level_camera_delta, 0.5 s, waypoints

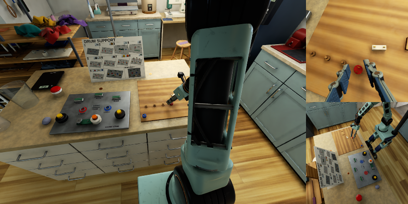R 117 555 513, -29 88 36, 78 0 62, 38. Base. Camera 611, 0 74 67, 100 0 0

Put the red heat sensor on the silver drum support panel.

R501512499500500500500
